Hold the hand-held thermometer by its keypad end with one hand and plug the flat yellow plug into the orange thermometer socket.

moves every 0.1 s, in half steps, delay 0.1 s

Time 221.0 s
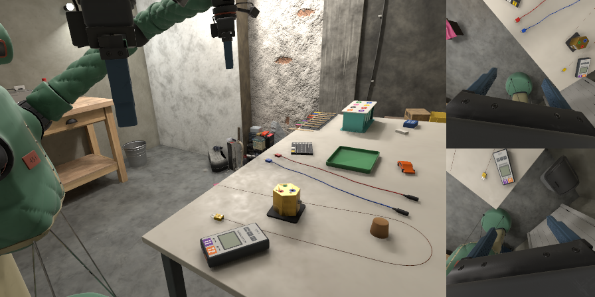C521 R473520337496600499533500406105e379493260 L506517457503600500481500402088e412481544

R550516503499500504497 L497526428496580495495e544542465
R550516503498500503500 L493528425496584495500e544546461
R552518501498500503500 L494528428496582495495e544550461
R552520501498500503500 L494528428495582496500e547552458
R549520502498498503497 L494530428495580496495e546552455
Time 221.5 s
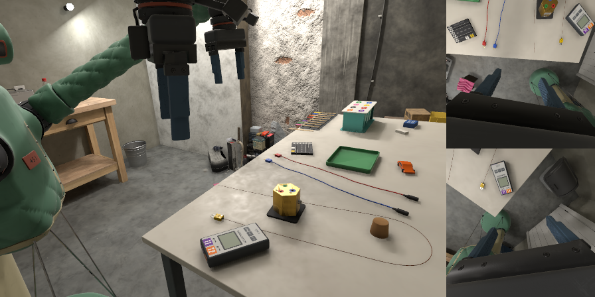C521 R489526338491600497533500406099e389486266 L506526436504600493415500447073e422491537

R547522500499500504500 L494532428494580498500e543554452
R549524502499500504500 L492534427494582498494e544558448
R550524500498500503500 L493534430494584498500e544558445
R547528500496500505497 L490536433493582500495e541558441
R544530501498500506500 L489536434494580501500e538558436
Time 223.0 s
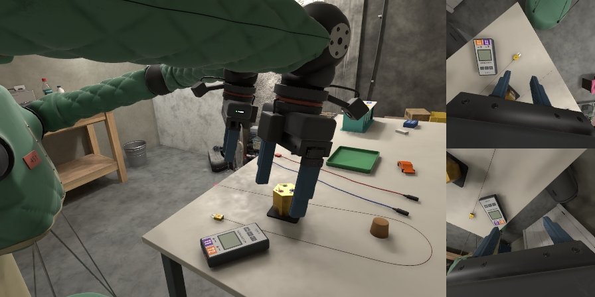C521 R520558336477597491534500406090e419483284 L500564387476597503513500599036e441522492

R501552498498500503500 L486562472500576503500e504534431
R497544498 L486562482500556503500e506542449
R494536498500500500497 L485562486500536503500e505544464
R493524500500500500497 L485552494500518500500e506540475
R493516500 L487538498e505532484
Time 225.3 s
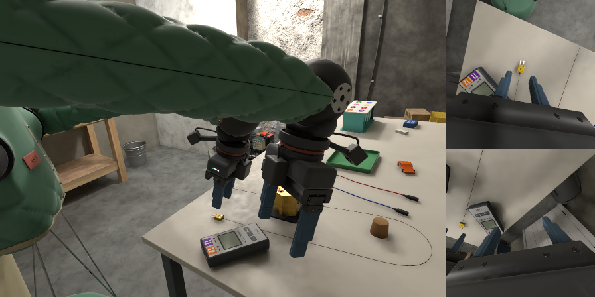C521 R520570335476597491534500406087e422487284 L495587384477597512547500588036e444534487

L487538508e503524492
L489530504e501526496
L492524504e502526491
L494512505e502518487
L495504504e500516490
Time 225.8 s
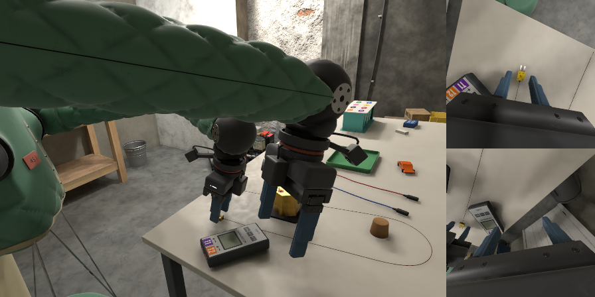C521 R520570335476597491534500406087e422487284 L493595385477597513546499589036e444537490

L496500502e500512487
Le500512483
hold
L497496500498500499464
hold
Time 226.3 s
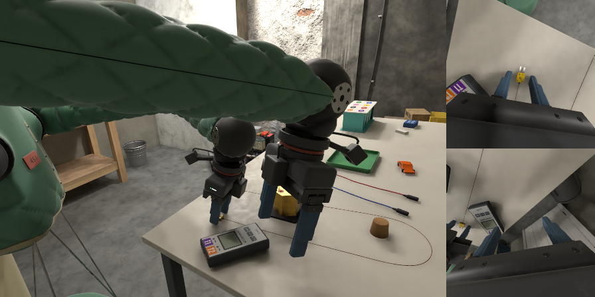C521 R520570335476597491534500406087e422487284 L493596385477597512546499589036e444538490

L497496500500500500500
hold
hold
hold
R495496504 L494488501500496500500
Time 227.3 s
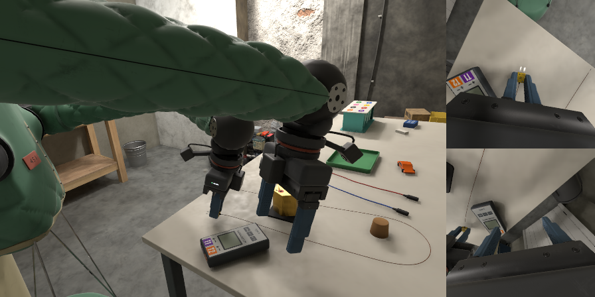C521 R519570339476597491534499406087e423486285 L490591382474597505516500599016e444535492

R491502528 L482486481498424499500
R490502527 L482488481498424499500e502504511
R491502528 L484488481499424502500e500498510
R492500527 L484488481499424502500e499494512
R494502525 L484490481500424500500e498492513
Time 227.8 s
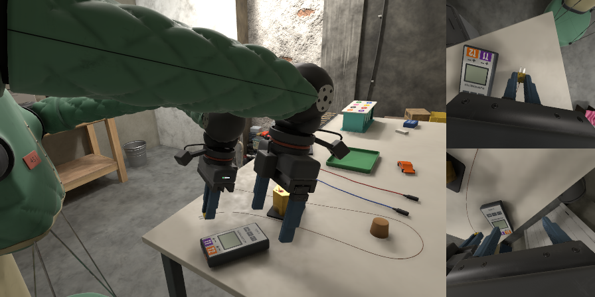C521 R517572346476597490534499406087e425485288 L487589377477597487450500586015e443533498

R492504527 L484492481498424499500e498486509
R492504527 L484494481497426500500e498484506
R492504527 L486494482497424500500e496478505
R492504527 L486494482500424500500e494470498
R491504526503500500500 L486494482500424500500e493466492
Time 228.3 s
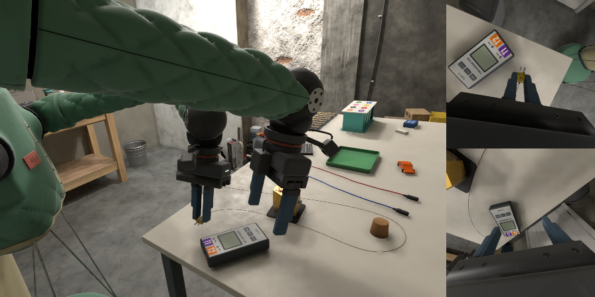C521 R516574354476597490535499406087e427483291 L483588371493596475404500528015e441524503

R492506524 L485496484500424500500e491462488
R492506524 L486496485498424499500e490458483
R492506527 L486496485498424499500e488450473
R492508527 L487498488500424500500e486450465
R492510524 L485498486500424500500e484448455
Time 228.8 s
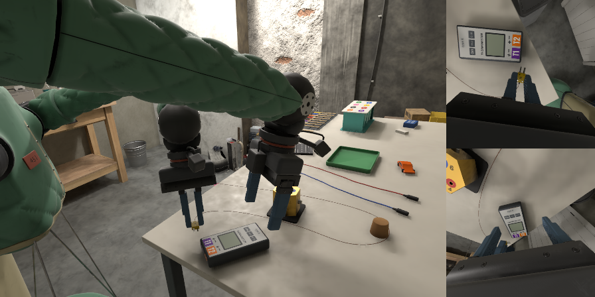C521 R515577359476597492535500406087e429483293 L481588367510596475406501466015e437509499

R492510521 L487500488500424500500e481448448
R492512517 L488500489498432499500e482454447
R492512514 L487500490498438499500e484464448
R493510510 L491498496500452500500e489478454
R495506506 L492498497500466500500
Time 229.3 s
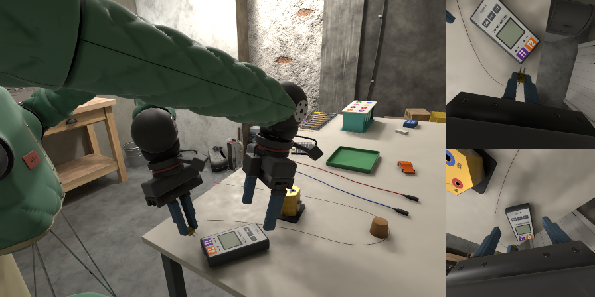C521 R513581363476597492535500406087e431483295 L478589364523596485443501418015e432494488

R496502505 L496498499500480500500
R496500502 L496498499500490500500
hold
hold
hold
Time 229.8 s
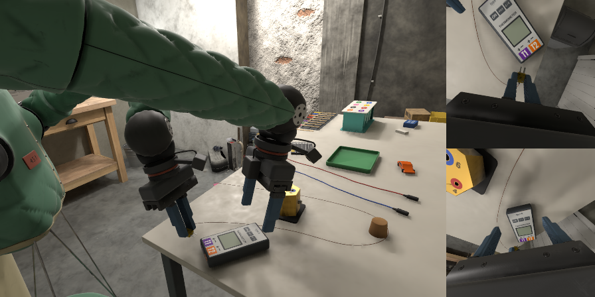C521 R513582363476597492535501406087e432483295 L478589363524596487449501414015e431492485

R496502502 L493498500500492500500
R494510501 L491500498500482500500
R491524498 L488502493501470498500
R488534496 L487504490501460498500
R486538495497498500500 L488508489498458499500e504518461
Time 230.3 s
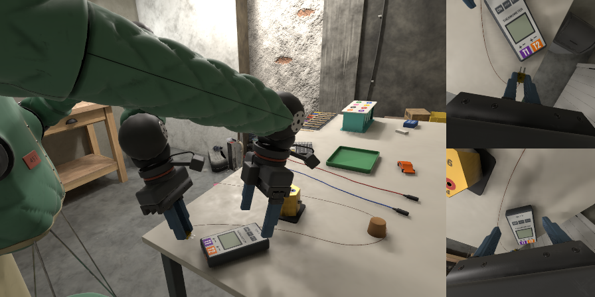C521 R512587363476597492535500406087e432485294 L476590362526596492467501406015e429489479

R487538498 L490512490498456499500e521550476
R489532502 L493512492500460500500e529564482
R492522501 L495510494500468500500e528562483
R493512500 L496506495501480498500e522554487
R496504499501500498460 L496502495501490498500e517544490
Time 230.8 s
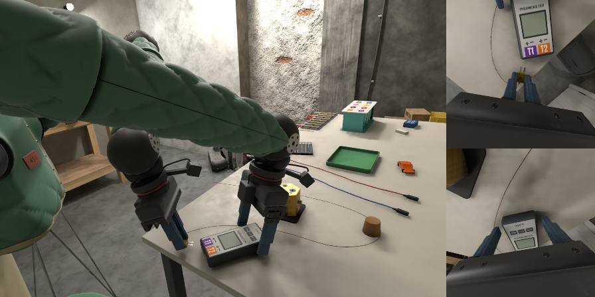C521 R510595362476597490535500406087e434487295 L475594359528596501498501400015e433499477

R497498500500500500460
R496496502500500500460 L497498500
R496496502500500500460
R497496500500500500490
R497496500500500500490
R497496500500502500490
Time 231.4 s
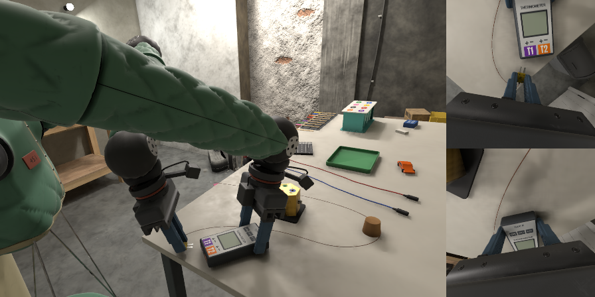C521 R510595362476597490535500406063e434487294 L475594359528596501499502400015e434501476

R499494502500506500500
R500494500500512500500
R500492500500520500500
R501490498500528500500 L499496502
R501492498500532500500 L502496501
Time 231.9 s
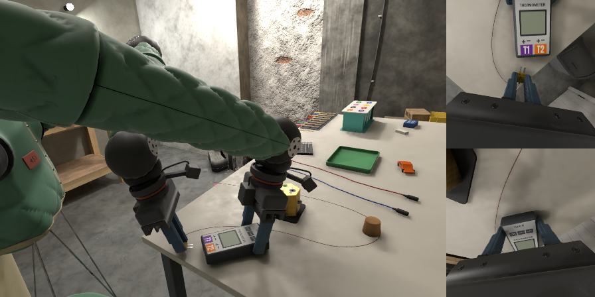C521 R511594362474597495519500402063e434487294 L475594359528596501499502400015e434501476

R501496498500532500500 L504496501
R500498500500526500500 L504498501
R498498499500522500500 L506498502
R497498500500516500500 L506496502498500499500
L507496500
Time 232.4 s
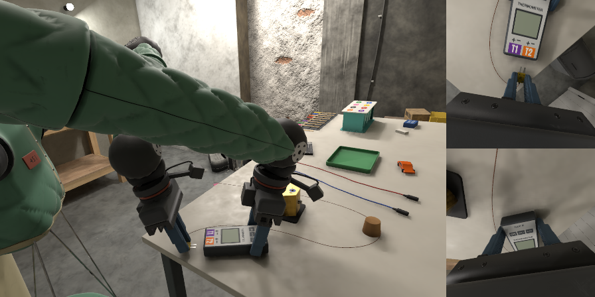C521 R511595361474597500499500400063e433487293 L477594359528596501499501400015e434502477

R497496500500504500500 L504496501
R497496500 L504496501
hold
hold
hold
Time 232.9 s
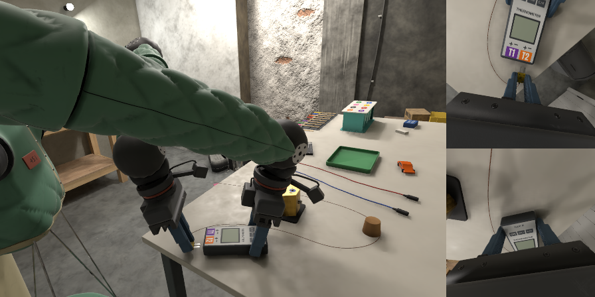C521 R511595361474597501497500400063e433487293 L478594359528596501499501400015e434503476

hold
L499496504
L502496504499502502500
L506496502
L509498502
L506498502
L504496501
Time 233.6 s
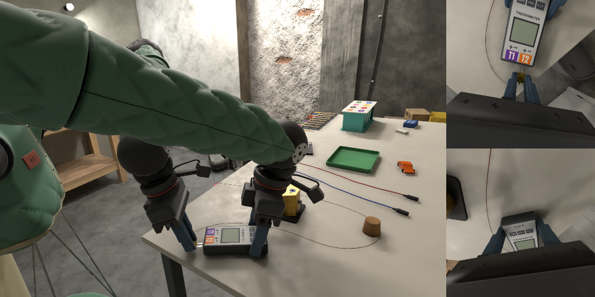C521 R511595361474597501497500400063e433487293 L480594359527596500498501400015e435504477

L503496500
L502498501
L504498501
L506498502
L509498502
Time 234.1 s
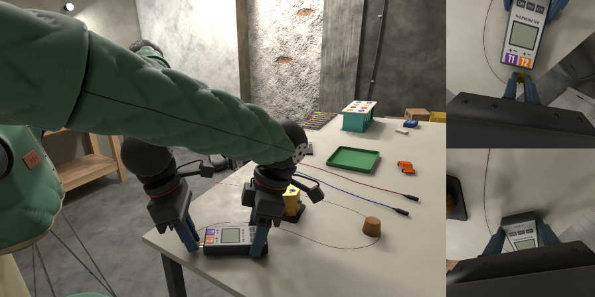C521 R511595361474597501498500400063e433487293 L482594359527596500498501400015e435504477

L512498501
L512498501
L512498501
L514498501
L516498502
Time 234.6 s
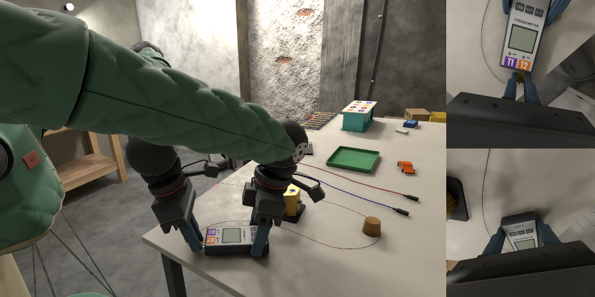C521 R512595361475597500498500400063e433487293 L483594359526597500498501400015e436506477

L518498503
L516498502
L510498503
R497496500500500500500 L496496502500500500500
L498496503500500497500
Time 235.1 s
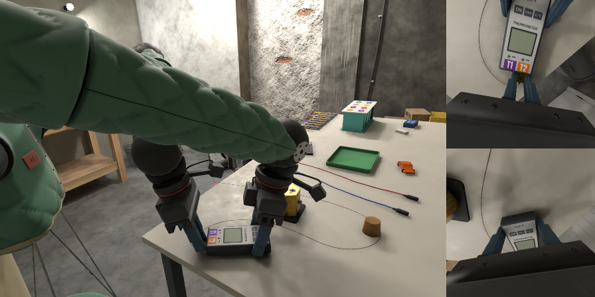C521 R512595361475597500498500400063e433487293 L485594359526597500498501400015e436507477

hold
hold
hold
hold
L495496504500498497500
L493496502
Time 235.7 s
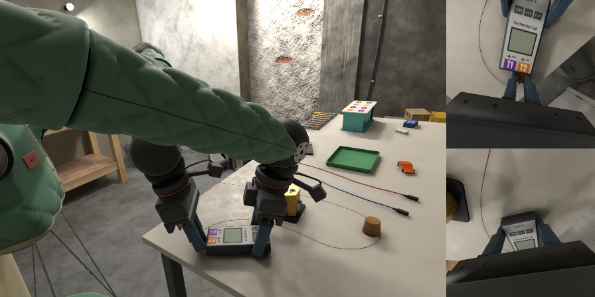C521 R512595361475597501497500400063e433487293 L485594359527596500498500400015e436506477

L493496502
hold
hold
R497496500500500500500 L497496500
hold
hold
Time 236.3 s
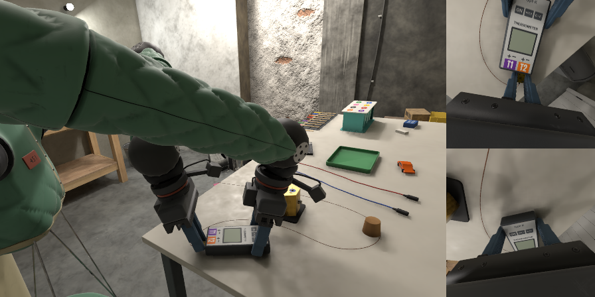C521 R512595361475597501497500400063e433487293 L485594359527596500498500400015e436506477

hold
R497496500500500500525 L498496503500500500521
hold
hold
hold
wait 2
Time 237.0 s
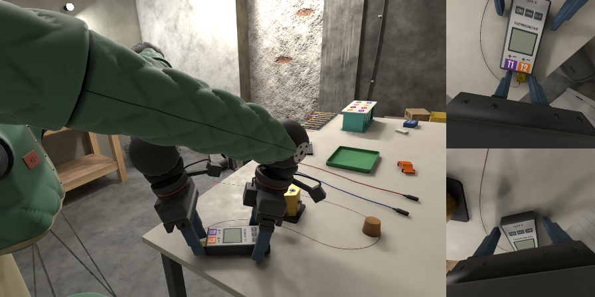C521 R512595361475597501497500400088e433487293 L485594359527596500498500400036e436506477

R499492502 L494494501
R502482501 L492484501
R507464500 L486466502
R514444501500498497500 L479446502
R519430502 L472430501e490474497
R523424502500500500500 L466424502
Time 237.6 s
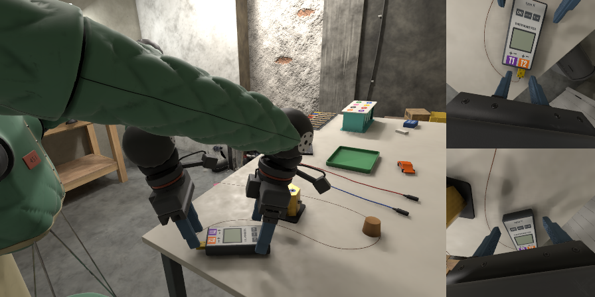C521 R516585361476597500498500400088e431485293 L481584359527596500498500400036e434500479

R530422500 L463424502
R533428500 L462432504
R532440501 L464440501
R522460501 L474460501e493486492
R510476500 L484478501e496494489
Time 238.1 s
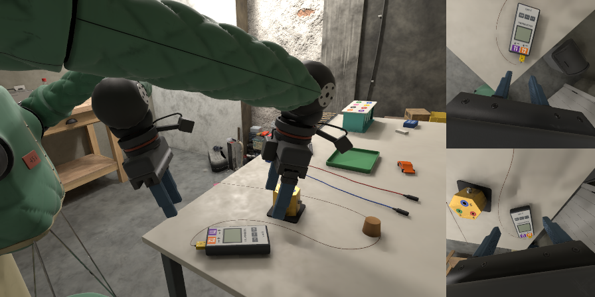C521 R523570361475597501498500400088e432480298 L473569359527596500498500400036e430491481

L492490501e503506490
Le506514489
hold
hold
hold
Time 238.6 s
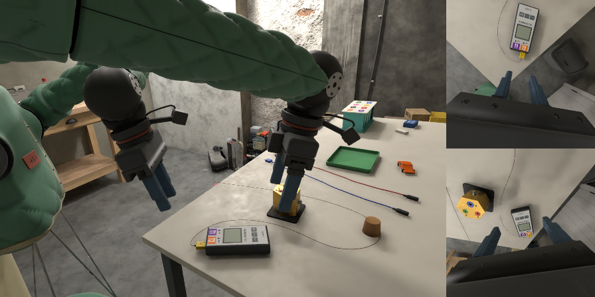C521 R524568361475597501498500400088e432480298 L472568359527596500498500400036e429490481

hold
hold
hold
hold
hold
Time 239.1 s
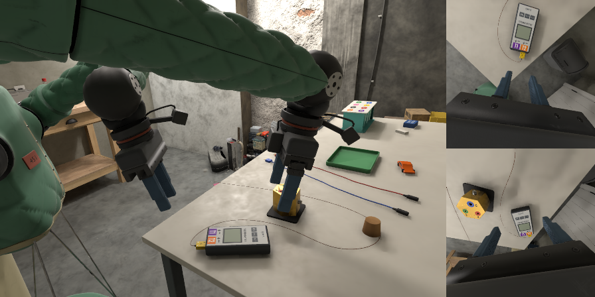C521 R524568361475597501498500400088e432480298 L472568359527596500498500400036e429490481

hold
hold
hold
hold
hold
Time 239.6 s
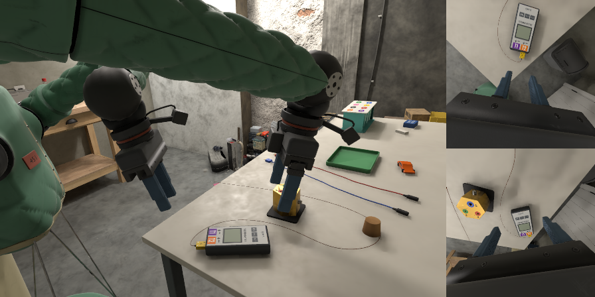C521 R524568361475597501498500400088e432480298 L472568359527596500498500400036e429490481

done
